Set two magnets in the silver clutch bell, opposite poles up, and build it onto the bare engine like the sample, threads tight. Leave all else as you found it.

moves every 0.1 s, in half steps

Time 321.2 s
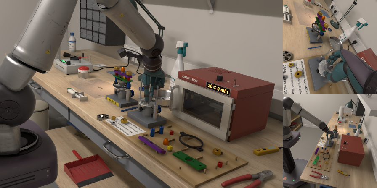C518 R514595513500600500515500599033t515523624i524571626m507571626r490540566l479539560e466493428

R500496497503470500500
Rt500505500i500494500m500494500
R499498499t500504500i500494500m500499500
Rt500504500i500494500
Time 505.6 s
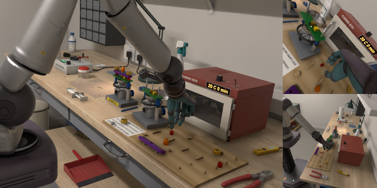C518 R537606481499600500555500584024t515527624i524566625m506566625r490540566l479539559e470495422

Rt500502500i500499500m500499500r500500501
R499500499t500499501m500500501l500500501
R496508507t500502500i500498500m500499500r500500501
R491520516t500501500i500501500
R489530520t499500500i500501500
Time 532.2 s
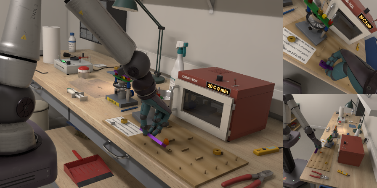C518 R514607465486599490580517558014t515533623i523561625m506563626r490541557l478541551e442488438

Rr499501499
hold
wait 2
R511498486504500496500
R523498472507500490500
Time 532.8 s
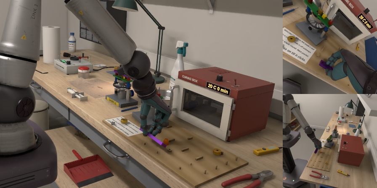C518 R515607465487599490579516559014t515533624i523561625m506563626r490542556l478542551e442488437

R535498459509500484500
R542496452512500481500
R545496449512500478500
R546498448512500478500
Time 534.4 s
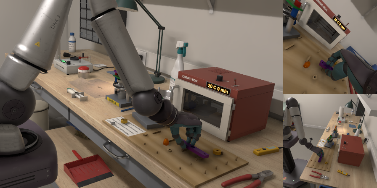C518 R544611455528595514577469556014t515533624i523561625m506563626r490542556l478542551e465495437

hold
hold
R499502499
hold
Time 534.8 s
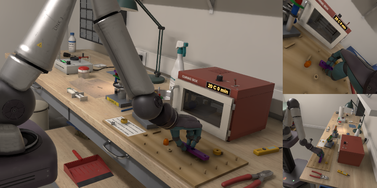C518 R544613456528595515576468556014t515532624i523561625m506563626r490543556l478542551e467497438

hold
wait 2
Rt500506499i500498500m500495498
Rt500500499i500499500m500499500
Rt500498500i500502500m500502500
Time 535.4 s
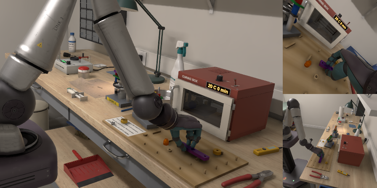C518 R544613456528595515576468556015t515532624i523561625m506563626r490543556l478542551e467497438

Rt500496500i500505500m500505500
Rt500494500i500507500m500507499r500499502l500499501
Ri500506500m500505499r500500504l501497503
Rt500497500m500502499r500499504l501498505
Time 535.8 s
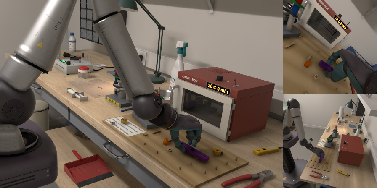C518 R544613456528595515576468556027t515526624i523567625m506569625r490542558l478540552e467497438

Rr500497504
R499496499m500499500r500497504l500500502
R499490499r500499505l500501503
R499482499
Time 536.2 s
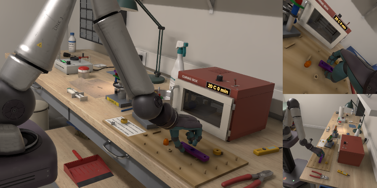C518 R544613456528595515576468556029t514525624i523569625m506569625r490540564l478539557e467497438

R499474499l500500502
R501472496499500504500t501497500i500503500m500503500
R505476489495500511500l501500501
R511482483491498519500m500502500l501500501
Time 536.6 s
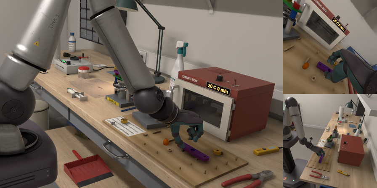C518 R544609455526595514577470557033t515523624i523571625m506571625r490540566l478539559e464494436

R516484477487498526500
R519486474484498529500
R522484471484500529500
R520486472485500527500
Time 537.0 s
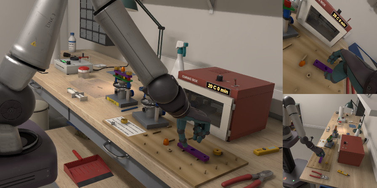C518 R546607452512599507579486560034t515522624i523571625m506571625r490540566l479539559e463493431

R516488477487500523500
R511492480488500519500e507506507
hold
hold
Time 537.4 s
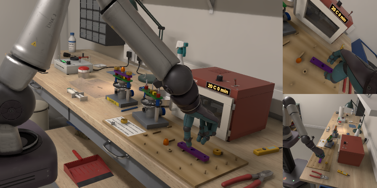C518 R548606448501600501580499560034t515522624i523571625m506571625r490540566l479539559e464493432

hold
hold
R499500499
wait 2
R497512509
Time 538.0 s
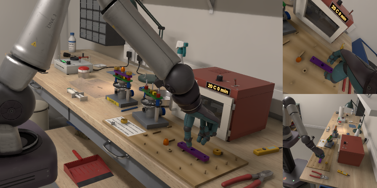C518 R548606448500600500580500560034t515522624i523571625m506571625r490540566l479539559e464493432

R498524520
R497534524
R496536521
R498534514
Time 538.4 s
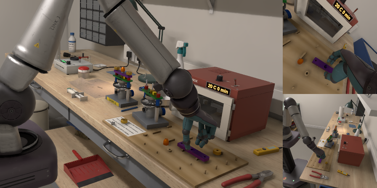C518 R548610452500600500580500560034t515522624i523571625m506571625r490540566l479539559e467495433

R497530506
R499522501
hold
hold
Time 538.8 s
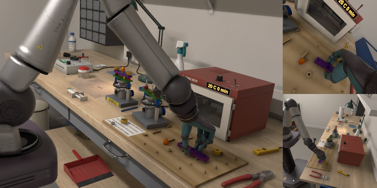C518 R548614452500600500580500560034t515522624i523571625m506571625r490540566l479539559e470496433

Rt500503500i500496500m500495500
hold
Rt500503501i500496500m500495500
Rt500502501i500496500m500495500
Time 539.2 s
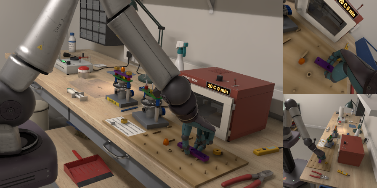C518 R548614452500600500580500560027t515525624i523568625m506566625r490540566l479539559e470497433

Rt500503500i500496500m500495500
Rt500505500i500496500m500495500
Rt500502500i500496500m500499500
Rt499500500i500496500m500501500
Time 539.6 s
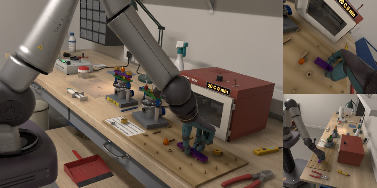C518 R548614452500600500580500560022t516526625i523563625m506563626r490540566l479539559e470497433

Rt500505499i500499500m500497499
Rt500510498i500498499m500495498r500500498l500500498
Rt501514496i499497498m500493497r500500497
Ri499496499m500494498r500500497l501500497
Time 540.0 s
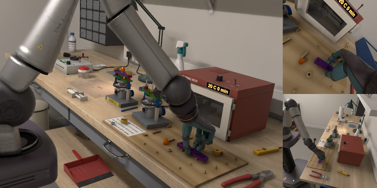C518 R548614452500600500580500560020t515528624i523563625m507562625r490540564l479539558e470497433

R499496499i499494499m499493498r500500497
R499482499t501512497r500500497l501501498
R499464499r500500497l500500498
R499440499
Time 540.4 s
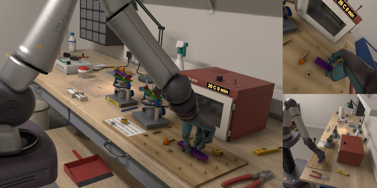C518 R548613452500600500580500560020t516528624i523563626m506562626r490540561l479540555e468496433

R499418499r500501497l500500498
R499388499
R499360501r500501498l500501498
R492342512
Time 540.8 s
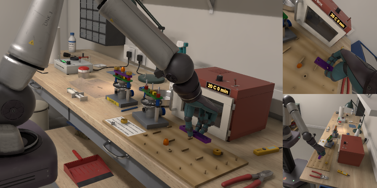C518 R548597453500600500580500560020t516528624i523563626m506562626r490541558l479540553e458491432

R483338530500502500500r500501498l500501498
R464368570500508500500e412476494
R448408611500512500500
R434450644500516500500r499502499l500501500
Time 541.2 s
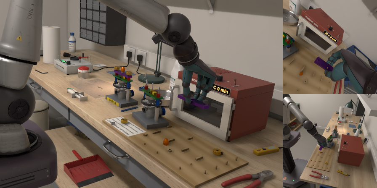C518 R544575462500600500581500558020t516528624i523563626m506562626r490542556l478541551e444487430

R427476659501518501500
R425488665501518501500
R425494665501518501500
R427498657501516499500e456520574
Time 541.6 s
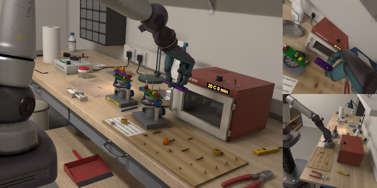C518 R532572487499600500587501550020t516528624i523563626m506562626r490543556l478542551e436487436

R432500642501514499500
R444502615501512499500
R456506588
R472516556500506500500
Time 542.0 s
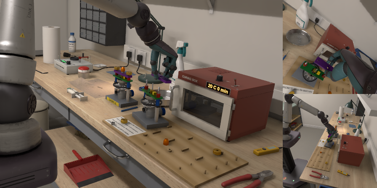C518 R524573506500600500590500544019t516528624i523563626m506562626r490543556l478542551e430490447

R484522532
R492518514
hold
hold
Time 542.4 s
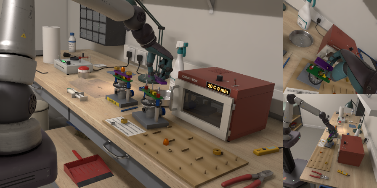C518 R521576512500600500590500543019t516528624i523563626m506562626r490543556l478542551e429492451

hold
R498500496t500511497m500493497
hold
hold
R500498497
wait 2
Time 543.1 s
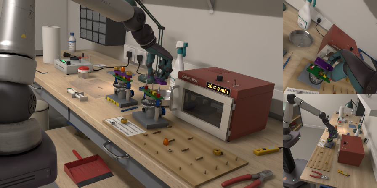C518 R521576512500600500590500543020t515528624i523563626m506562626r490543556l478542551e429492451

R487498493503496497500
R477500489504494496500
R476504488504494496500
R481510491
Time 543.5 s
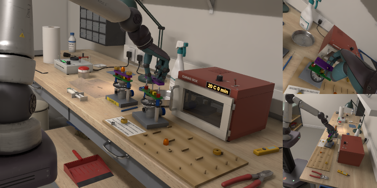C518 R518577511502600502589498545020t515528624i523563626m506562626r490543556l478542551e428491448

hold
R496506496501498499500
hold
hold
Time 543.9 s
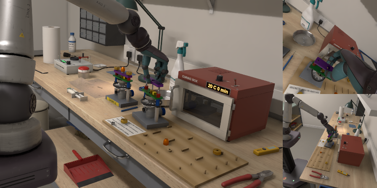C518 R517578511503600502589497546020t515528624i523563626m506562626r490543556l478542551e427491448

R498498496
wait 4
R500498494
R500498494
hold
hold
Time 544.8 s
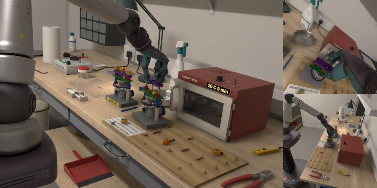C518 R517578511503600502589497546020t515528624i523563626m506562626r490543556l478542551e427491447

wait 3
R501498496
R501500496
Rt500511498i499494498
hold
hold
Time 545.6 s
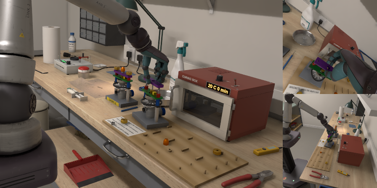C518 R518578511503600502589497546020t515527625i523562625m506562625r490543556l478542551e427491447

hold
R498498496
hold
R498500496
R500502497
Rt501513497m500494498
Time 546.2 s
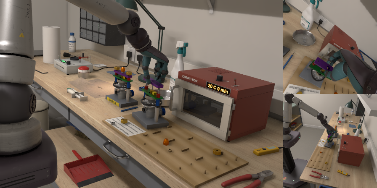C518 R517578511503600502589497546020t515527625i523562625m506561625r490543556l478542551e427491447

R500502497
hold
hold
hold
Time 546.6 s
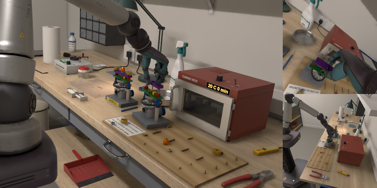C518 R518579511503600502589497546020t515527625i523562625m506562626r490543556l478542551e427491447

hold
R498500496
hold
R497502497
R499502499
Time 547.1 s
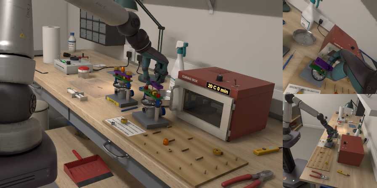C518 R517579510503600502589497546020t515527625i523562625m506562626r490543556l478542551e427491447

R499502499
R500502497
hold
hold
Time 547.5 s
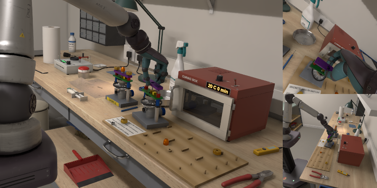C518 R517580511503600502589497546020t515527625i523562625m507562626r490543556l478542551e428491448

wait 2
R500500497499500501500
R499502499496500502500
R499512499
R500520497496500502500
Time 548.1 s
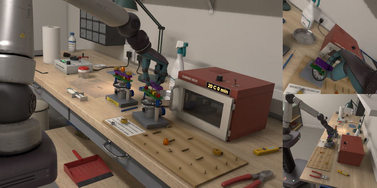C518 R517580511502600501589498546020t515527625i523562625m507562626r490543556l478542551e428491449

R500522497
R500520497t501509498i500496499m500495498
Rt500503499i500499499m500498499
Rt500499500i500501500m500501500
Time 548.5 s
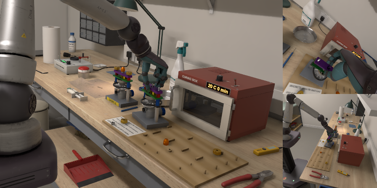C518 R517584511502600499589499546020t515527625i523562625m507562626r490543556l478542551e428492451

Rt500497500i500503500m500503500
Rt500495500i500505500m500505500
Rt500495500i500507500m500508500r500498504l501498503
Rt500498500i500505500m500506500r500499503l500499503
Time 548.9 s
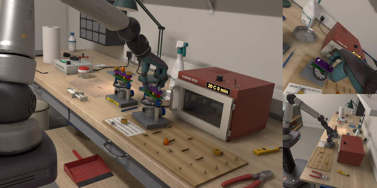C518 R517584511502600499589499546031t515522625i523568625m507568626r490543557l478542552e428492451

Rt500501499r500498506l500499504
R500496497r500499504
R498480496t500501500r500500504l501498504
R497462494500498500500t500504500i500496500m500494499r500499504l501498504
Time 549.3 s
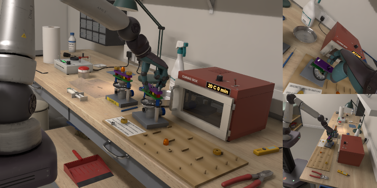C518 R517584511502600499589499546033t515523624i523570625m507571626r490541562l478540556e428492451

R483446489500490500500l501499503
R464440480500478500500t500504500i501496500
R445450471501454501500t500504500i500499500
R431464463500432503500t500502500i500499500
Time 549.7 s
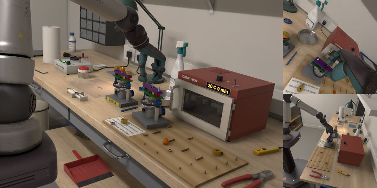C518 R513575509502600500583499555023t516528624i524566625m507565625r490540566l479539559e428488440

R422480457500416503500t500503500i500498500m499498500
R415490456500406500500t499500500i500499500m500500501
R412502456501404501500
R414514457501406501500m500501500
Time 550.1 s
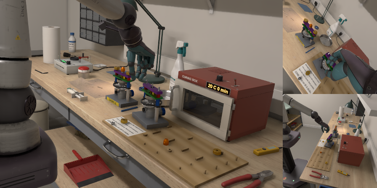C518 R500574502500600499549501587021t515529624i524565625m507565626r490540566l479539559e431484422

R421538461501416501500t500499500
R431564468501430501500
R448598476501454501500
R468622484501474501500e528510570
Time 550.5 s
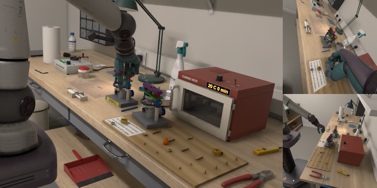C518 R489582497500600500510500599022t515528624i523565625m506565625r490540566l479539559e432484421

R484628491e537516587
R494620495e541520588
R500596494e538520571
R501568496e531516551
